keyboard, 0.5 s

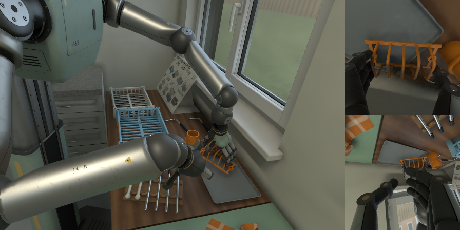R 121 474 530, 44 69 58, -73 -11 68, 15, tips 0 -18 145, 23 15 146, 0 15 146, -23 15 146. L 246 611 786, 15 95 27, -73 -8 68, 111, tips 0 67 146, 23 -63 147, 0 -62 147, -23 -63 147. Base. Camera 689, 4 49 87, 100 -8 0

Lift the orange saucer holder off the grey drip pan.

R> d21 f43 w50 k19 q19 l7 L> a8 r89 s30 k9 e7 l4 x15
